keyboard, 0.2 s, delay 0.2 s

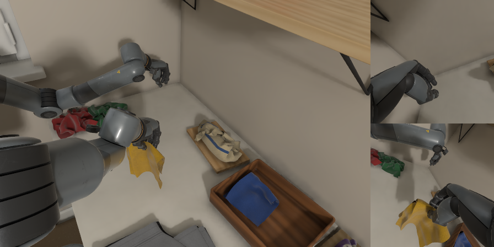R -107 543 547, 4 99 10, 31 -11 94, 0, tips 17 42 121, 24 57 124, 6 58 124, -13 53 121. L -83 561 948, 11 98 16, -57 20 -80, 10, tips 17 -34 123, 25 -60 124, 6 -60 125, -14 -61 121. Camera 740, 2 64 77, 100 -3 0

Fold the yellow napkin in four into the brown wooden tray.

-
